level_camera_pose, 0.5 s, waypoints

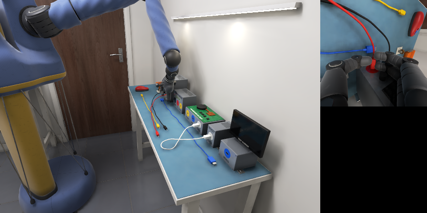R 35 449 1159, -13 81 56, -24 -58 78, 4, tips 0 -15 158, 15 9 159, -15 13 160. Base. Camera 491, 0 42 91, 100 0 0
R509612540487581556476442578004t500500500i500500500m500500500 B500500500

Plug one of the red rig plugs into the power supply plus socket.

R509612540486582556477442578021t500493501i500513501m500509500
